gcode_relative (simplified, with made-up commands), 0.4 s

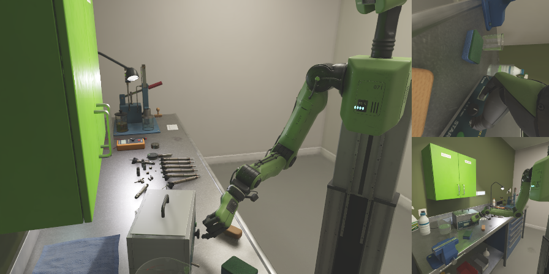R 540 -342 79, 34 -69 -64, 81 56 -16, 31, tips 15 13 125, 15 74 126, 6 43 74, -10 40 66. Camera 1238 178 701, -76 -57 -33, -60 80 1

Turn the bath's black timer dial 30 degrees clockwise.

G91 G1 X7.6 Y-13.4 Z-15.1 A-3.1 B0.2 C1.7 S25.0
M100 (thumb) 0.0 2.0 -0.8
M100 (index) 0.1 -3.3 -0.5
M100 (middle) -0.3 0.7 -1.5
M100 (ring) 0.0 1.0 -0.4
